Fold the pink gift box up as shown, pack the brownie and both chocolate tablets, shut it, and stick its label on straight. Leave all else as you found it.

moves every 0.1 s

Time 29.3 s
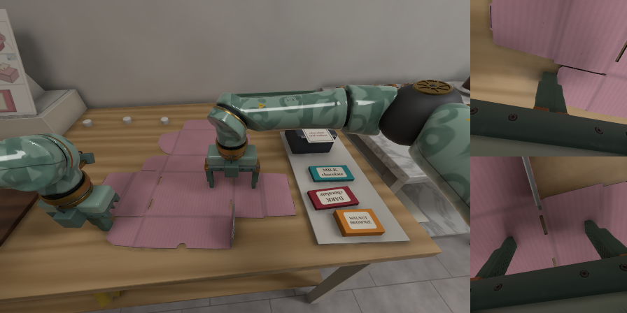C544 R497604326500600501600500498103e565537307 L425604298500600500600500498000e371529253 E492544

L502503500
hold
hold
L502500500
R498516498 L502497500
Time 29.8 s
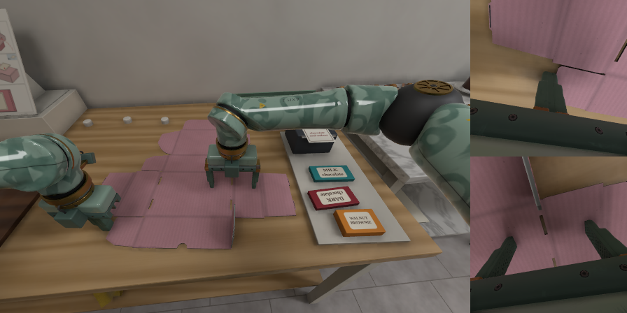C544 R497604326500600501600500498103e565537307 L426604298499600500600501498000e371529253 E492544

L503490500
L505483500
L509479500
L513478500
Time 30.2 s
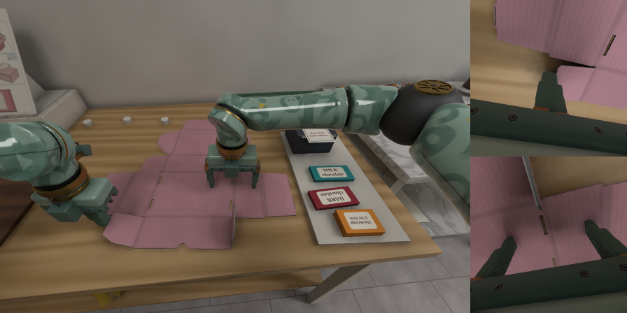C544 R497604326500600501600500498103e565537307 L427599298499600500600501498000e372525253 E492544

L517481501
L521486501500500498500
L526496501500500495500
L531506501500500491500
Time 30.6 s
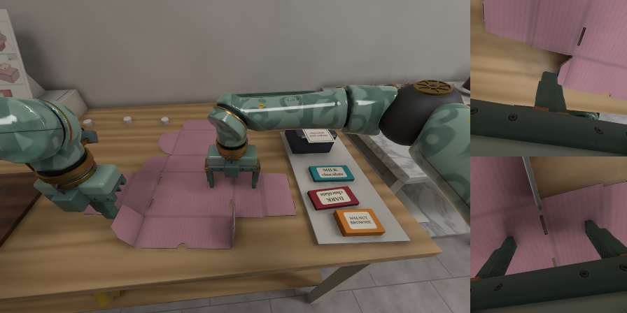C544 R497604327500600501600500498103e565537307 L437590298502600500600498498000e376520257 E492544

L531511501500500489500
L528513500501500488500
L522518500501500489500
L518522500500500490500
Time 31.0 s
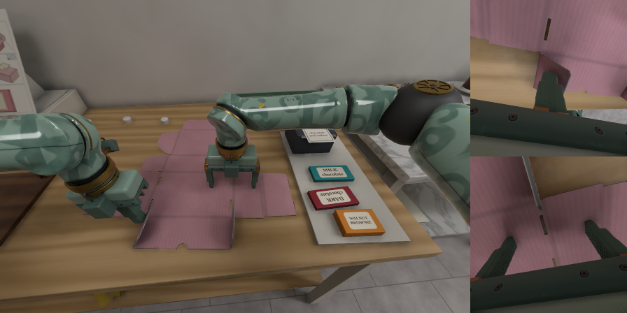C544 R497604326500600501600500498103e565537307 L449596297518598500598482498000e377526260 E492544

L519520500500500492500
L520514501500500494500
L513508501
L502503500
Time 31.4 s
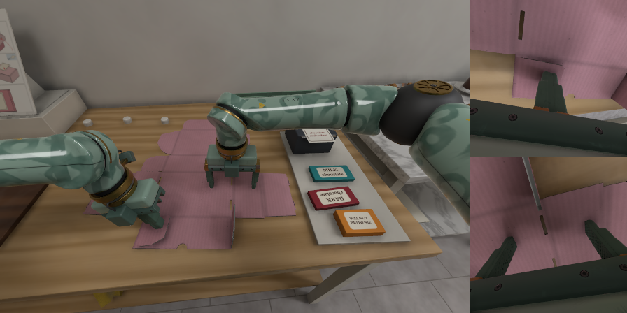C544 R497604326500600501600500498103e565537307 L457601297526597499597474498000e379531264 E492544

L490495500500500502500
L481486500500500506500
L480476501500500510500e506472500
L483470499500500512500
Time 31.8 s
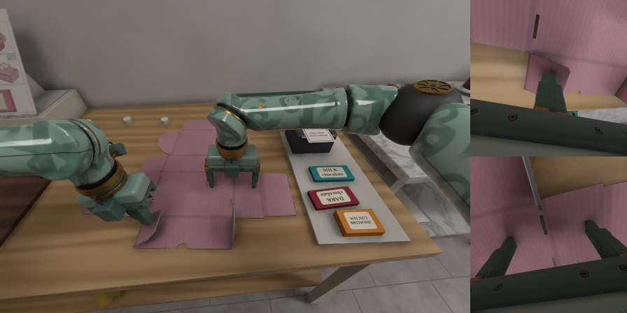C544 R497604326500600501600500498103e565537307 L451595297518598500598482498000e378525262 E492544

L486474488501500511500
L485483477501499508500
L484493472502499507500
L485503472502500507500
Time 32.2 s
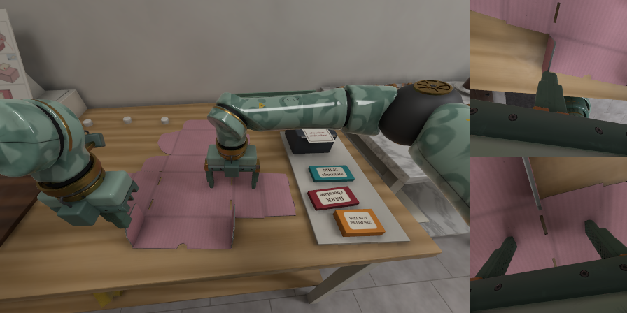C544 R497604326500600501600500498103e565537307 L445586289504600503600496498000e377516257 E492544

L491520480
L496534489
L498533495
L498524500
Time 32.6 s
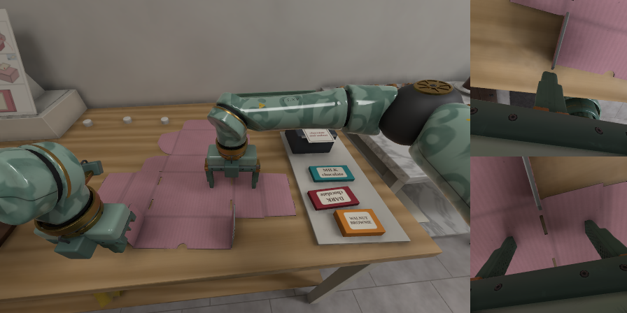C544 R497604326500600501600500498103e565537307 L443596283500600504600500498000e376520257 E492544

L499511505
L499502508
L499500507
L498501504
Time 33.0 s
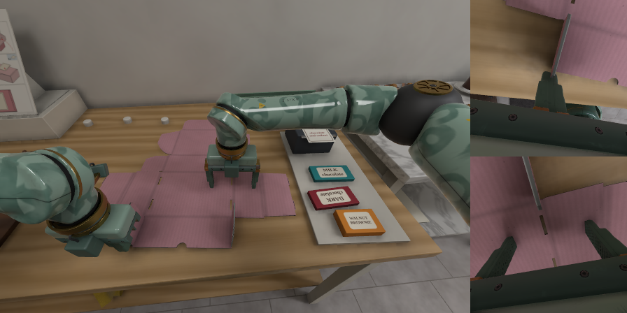C544 R497604327500600501600500498103e565537307 L443598285500600503600500498000e377522259 E492544

hold
hold
hold
R498515498 L499494506499500500500
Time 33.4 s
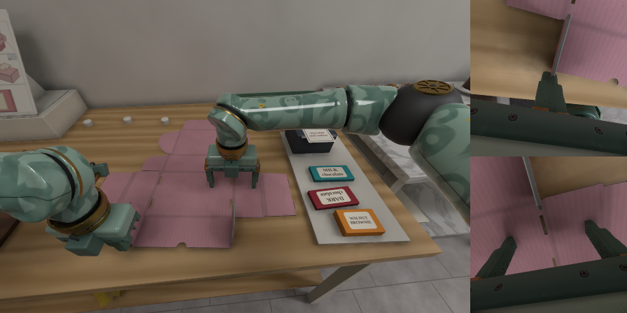C544 R497604327500600501600500498103e565537307 L443599285500600503600500498000e377522259 E492544

L499486511498500500500
L499482516497500500500
L498482520497500500500
L499484524497500500500
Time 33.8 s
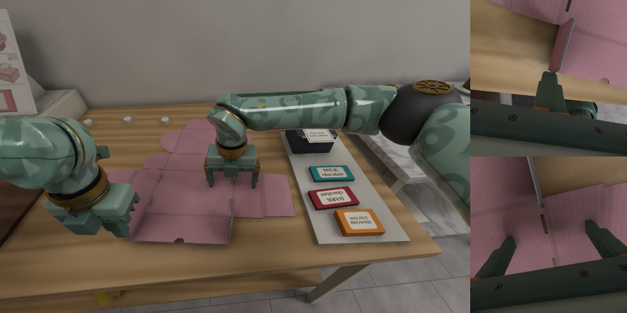C544 R497604327500600501600500497104e565537307 L443591290500600498600500498000e379517260 E492544

R500515498501499500500 L499487527497500500500
R500515498507498500500 L500491530496500500500
R500514498513498499500 L501496531496500500500
R500513498516498499500 L502502529496500500500
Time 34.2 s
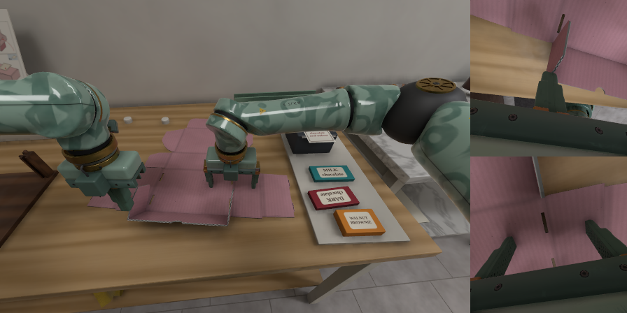C544 R497604327500599512600500497104e566536307 L444585301500600491600500498000e385515265 E492544

R500513498516498499500 L501507525496500500500
R500513498516498499500 L500511519497500500500
R500512498516498499500 L499513512498500500500
R500512497514498500500
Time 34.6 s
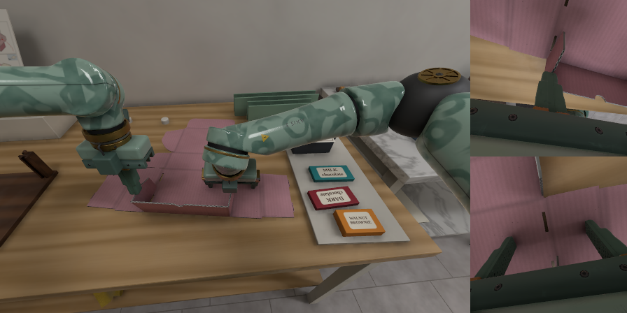C544 R496603326501593536600500497104e564532307 L445585309500599487600500498000e389516270 E492544

R500512498511498500500e501507500 L497509502
R500513497507499500500 L491500513501500501500
R500513497505499500500 L483491526504500501500
L477493536506500500500
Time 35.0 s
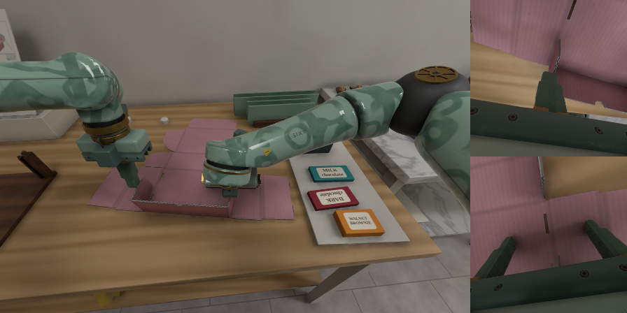C544 R496603325501589546600500498105e563532306 L442584315499599488600500498000e390516269 E492544

R500513498 L472501542507500499500
R500513499 L470511545507500500500
R500513501 L471517544507500500500
L476526540
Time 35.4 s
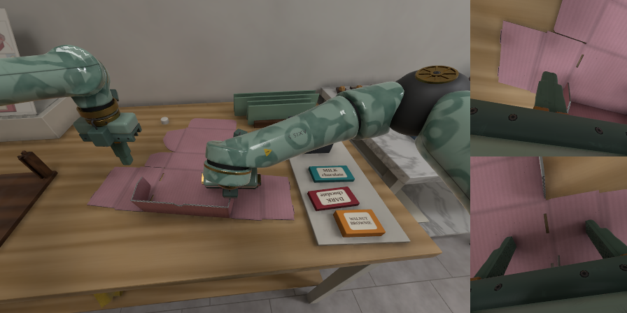C544 R497603326501589546600500498105e564532306 L430587334500600498600499498000e391522273 E492544

L481535535
L488539525
L493537514502500501500
L497527506
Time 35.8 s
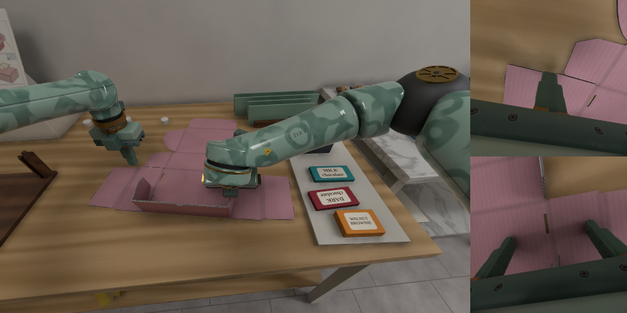C544 R497603326501589546600500498105e564532306 L425600345501600499600499498000e396533278 E492544

L499516502501500500500
L500508500
hold
hold
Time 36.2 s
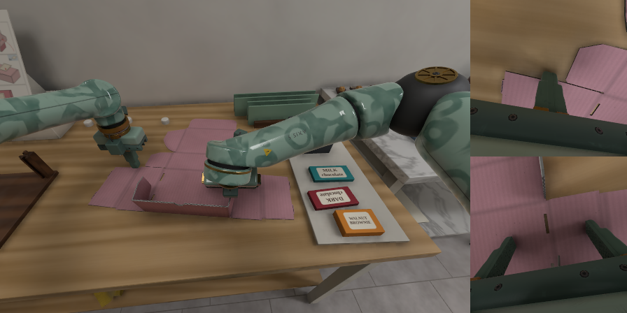C544 R497603326501589546600500498105e564532307 L424604347500600500600500498000e397535279 E492544

R500514501 L500502501
L501498504500501500500
L504498511500504500500
R500514501 L507501515500506500500
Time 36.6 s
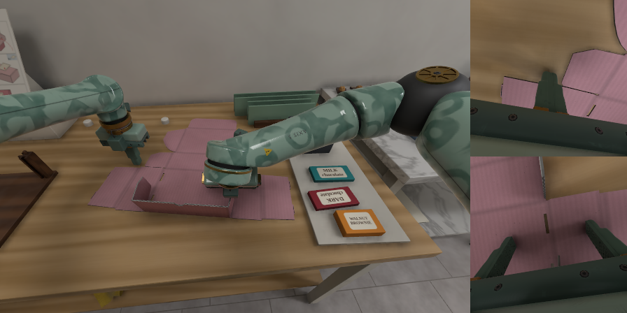C544 R497603326501589546600500498105e564532307 L426603350500600500600500494000e399535281 E492544

L505506511500504500500
L502508503
L502506499
L505503499
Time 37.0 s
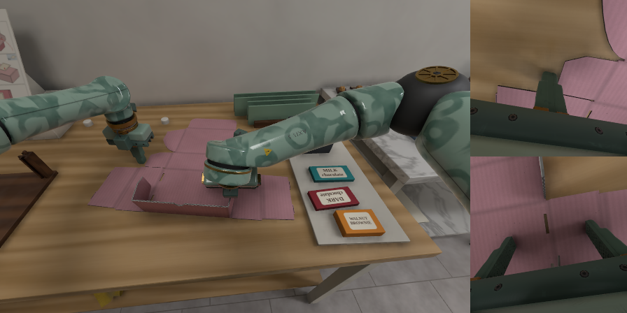C544 R497603326501589546600500498105e564532307 L427605352500600500600500492000e403537283 E492544

L506502499
L505502499
hold
L502502499500501499500
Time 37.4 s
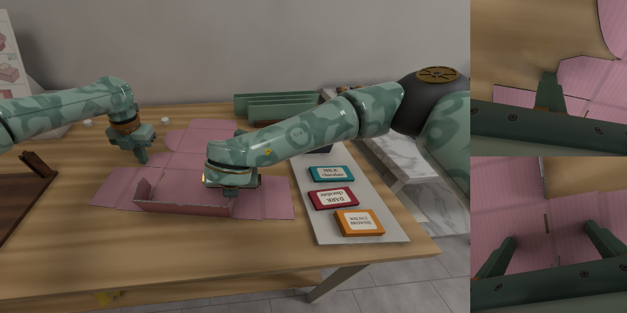C544 R497603326501589546600500498105e564532307 L429605351499600500600501492000e404537283 E492544

hold
hold
L502500499
L503496499
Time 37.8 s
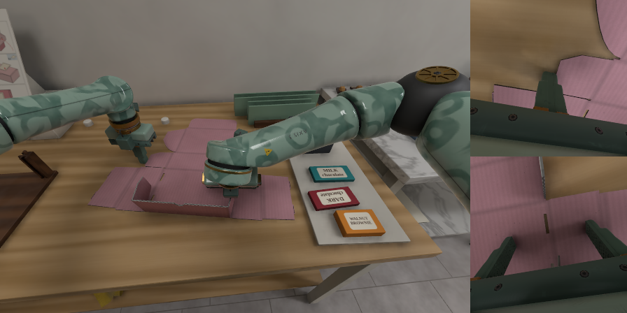C544 R497603326501589546600500498105e564532307 L429604351499600500600501491000e404537283 E492544

R500513501 L504490499
L506484499e508489503
L509479498
L514477498
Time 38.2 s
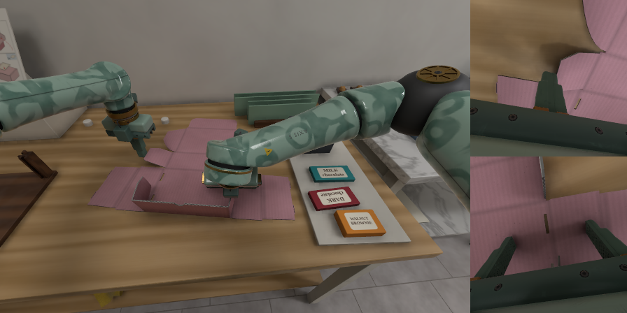C544 R497603326501589546600500498105e564532306 L432596351499600500600501491000e404532283 E492544

L518481498
L521486498500500498500
L527496497500500495500
L532506497499500492500
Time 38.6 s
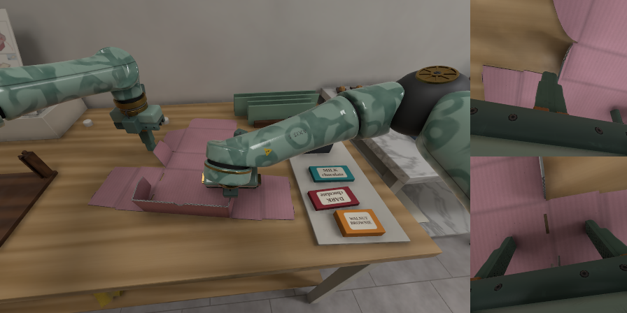C544 R497603326501589546600500498105e564532307 L442591350504600500600496491000e407529284 E492544

L531511497499500490500
L528514497499500489500
L523518497499500489500
L518522498499500490500
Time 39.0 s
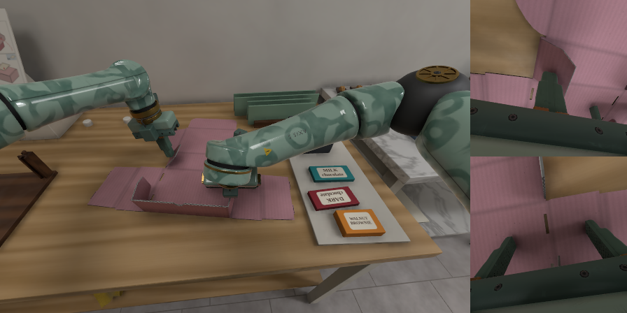C544 R497603326501589546600500498105e564532307 L452596349517599498598483491000e408534285 E492544

L519520498500500492500
L520515498500500494500
L514508498
L503503499e509499503
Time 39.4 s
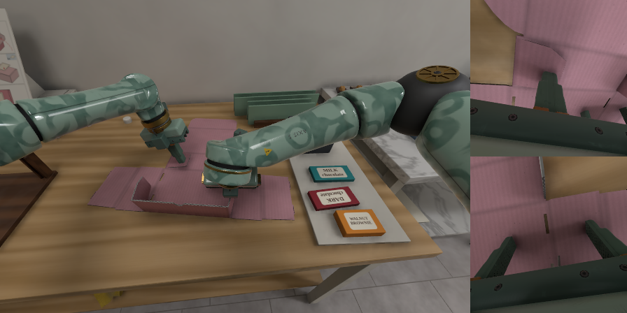C544 R497603326501589546600500498105e564532306 L460602348526597498596474491000e410539286 E492544

L491494500500500502500
L482485501501500506500
L480476501501500510500
L483470502501500512500
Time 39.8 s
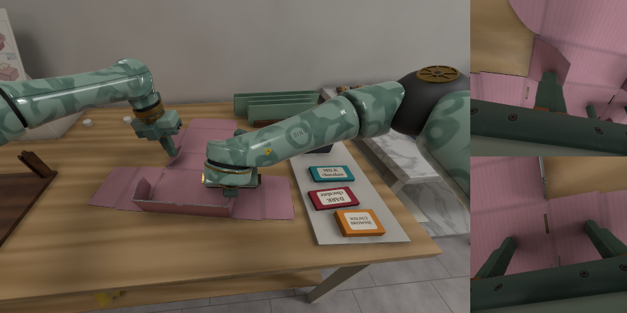C544 R497603326501589546600500498105e564532307 L454593349515599499598485491000e409533285 E492544

L486473513502499511500
L487482524502500508500
L488492529502500507500
L489502527502500507500
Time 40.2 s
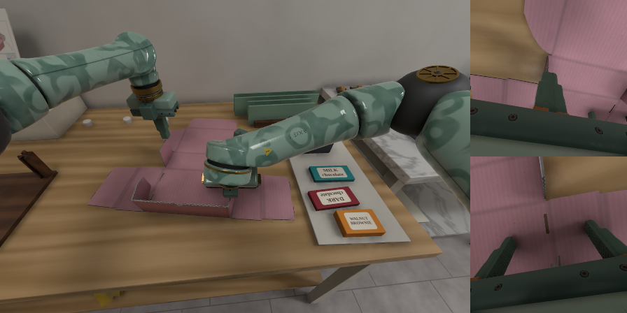C544 R497603326501589546600500498105e564532306 L449586360503600502600497491000e420529288 E492544

L493520519502500504500
L497534510
L498534502
L499526497
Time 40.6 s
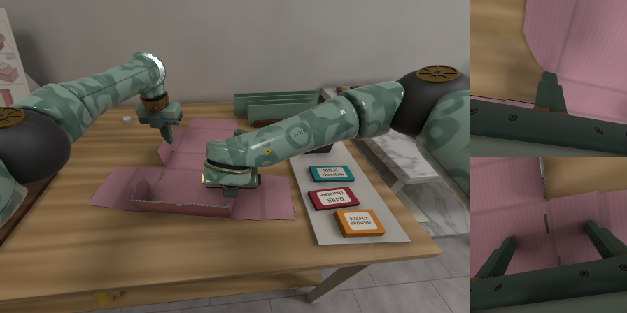C544 R497603326501589546600500498105e564532306 L448597364501600503600499491000e432538290 E492544

L498513493
L498503489
L498500491
R500513500
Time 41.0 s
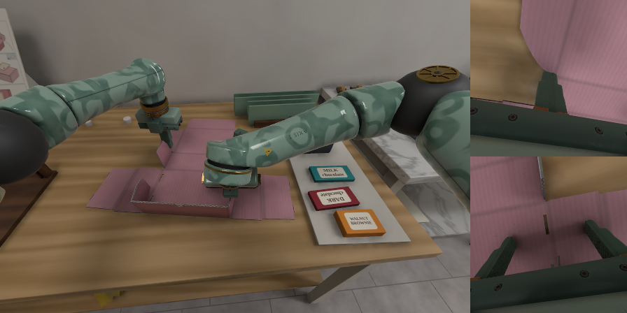C544 R497603326500589546600500498104e564532306 L448599362501600504600500491000e425537290 E492544

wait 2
L499501497
hold
R500514500 L498501497
R500515500 L497502496500499500500
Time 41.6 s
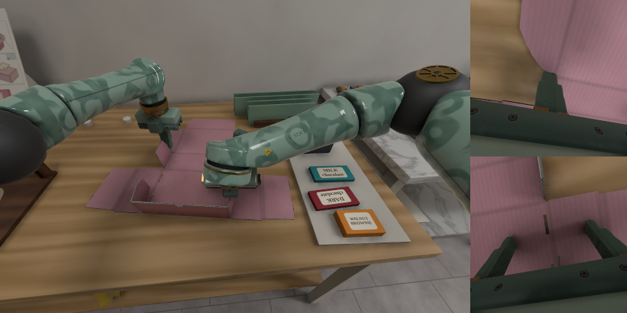C544 R496603326500589546600500498104e564532306 L447599362501600504600500491000e424537290 E492544

L496498493e500494500
R501516500 L496491489
L497484486
L498482483
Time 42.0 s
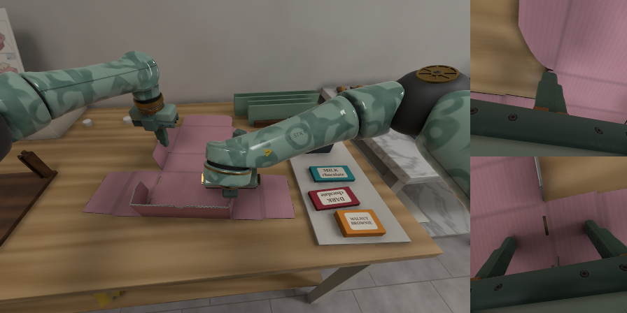C544 R496603326500589546600500499104e564532307 L447593358500600504600500492000e419531288 E492544

L498484479502500500500
L498485476506500499500
L498489472510500499500
L500492468512500499500
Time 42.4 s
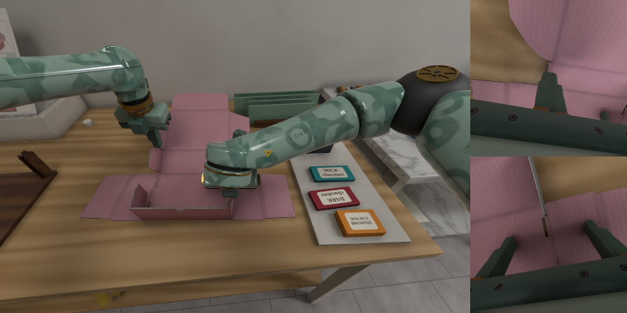C544 R496603326500588547600500500103e564532307 L446586348501598517600501492000e403523281 E492544

L501498467512500499500
L501506468511500498500
L500511474509500498500
L500515482505500498500
